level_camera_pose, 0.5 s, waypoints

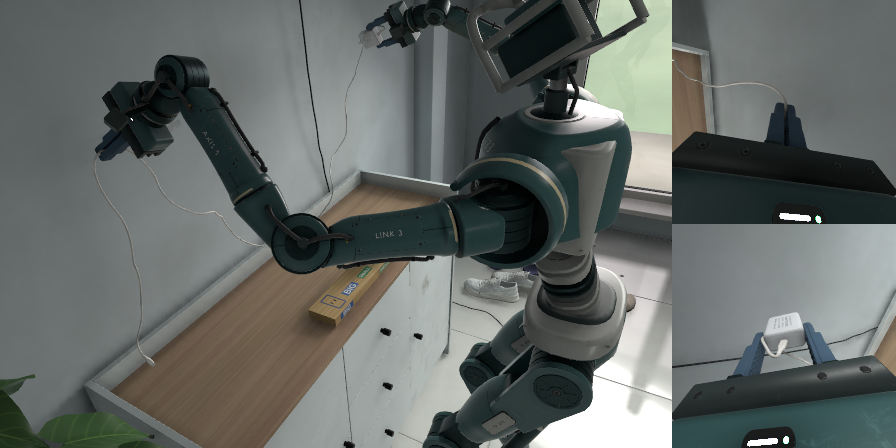R 100 239 1505, -75 33 58, 47 87 12, 53. L -407 267 754, -81 56 18, -45 -79 43, 3. Base. Camera 809, -4 50 86, 100 8 0
R525560626425533558547587512053 L398567439419556518455421543003 B500500500

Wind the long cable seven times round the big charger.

R509557615418526551545585528044 L398567438419556518455421543004
